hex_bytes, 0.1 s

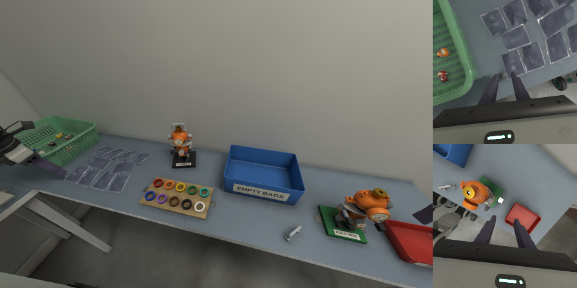R 519 351 154, 0 100 0, 98 0 18, 51. L -659 472 390, 11 97 22, 89 0 -46, 36. Base. Head 13 40. Camera 529, 0 64 77, 100 0 0

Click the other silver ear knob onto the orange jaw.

8008008008008008009A57D27E9885800800800B73800800800800800
